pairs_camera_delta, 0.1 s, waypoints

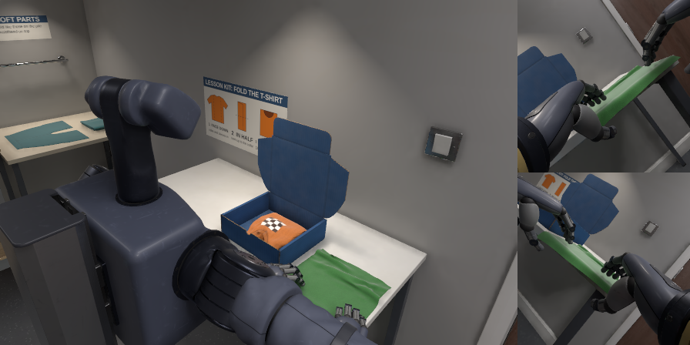R 203 393 864, 19 35 92, 21 -93 31, 60, tips 15 9 125, 21 84 125, 4 84 125, -12 84 122, -27 87 109. L 92 336 979, 62 52 59, -66 75 3, 59, tips 15 -10 124, 21 -84 126, 4 -84 125, -13 -85 122, -28 -87 109. Base. Camera 1549, 1 -90 -44

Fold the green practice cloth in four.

R: position x=+6 y=-1 z=+5 rotation rx=-0.5 ry=+0.1 rz=+0.5 grip=+1 thumb thumb_x=+0 thumb_y=+0 thumb_z=+0 index index_x=+0 index_y=-1 index_z=+0 middle middle_x=+0 middle_y=+0 middle_z=+0 ring ring_x=+0 ring_y=+0 ring_z=+0 little little_x=+0 little_y=+0 little_z=+0 | L: position x=+3 y=-2 z=+4 rotation rx=-0.2 ry=+0.1 rz=+0.7 thumb thumb_x=-1 thumb_y=+0 thumb_z=+0 index index_x=+0 index_y=-1 index_z=+0 middle middle_x=+0 middle_y=+1 middle_z=+0 ring ring_x=+0 ring_y=+0 ring_z=+0 little little_x=+0 little_y=+0 little_z=+0 | base forward=+0 left=+0 turn_left=+0.1
